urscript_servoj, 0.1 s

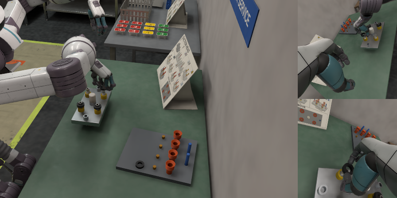R joints 136 -4 -98 106 74 -103 133, 564 251 128, 1 0 -100, 90 -43 1, 17, tips 25 32 133, 26 83 135, 9 56 79. L joints 105 109 -53 110 126 -79 -39, 452 578 303, 0 0 -100, -71 71 0, 50, tips 21 -23 153, 30 -93 155, 6 -94 154. Torso joints 375. Base. Camera 888 -952 981, -6 81 -59, 99 12 6
servoj([2.3695, -0.0738, -1.7153, 1.8438, 1.2920, -1.8050, 2.3154]) # right
rq_move(218) # right
set_thumb([0.025, 0.032, 0.133]) # right
set_index([0.026, 0.083, 0.135]) # right
set_middle([0.009, 0.056, 0.079]) # right
servoj([1.8253, 1.9064, -0.9273, 1.9189, 2.2030, -1.3717, -0.6869]) # left
rq_move(148) # left
set_thumb([0.021, -0.023, 0.153]) # left
set_index([0.030, -0.093, 0.155]) # left
set_middle([0.006, -0.094, 0.154]) # left
set_torso([0.375])
set_base([0.000, 0.000, 0.0000])

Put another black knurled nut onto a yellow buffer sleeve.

servoj([2.3431, -0.0697, -1.7092, 1.8461, 1.2693, -1.8187, 2.3131]) # right
rq_move(250) # right
set_thumb([0.024, 0.036, 0.132]) # right
set_index([0.027, 0.077, 0.133]) # right
set_middle([0.009, 0.055, 0.080]) # right
servoj([1.8240, 1.9055, -0.9294, 1.9195, 2.2016, -1.3699, -0.6868]) # left
rq_move(149) # left
set_torso([0.376])
set_base([0.000, 0.000, 0.0002])
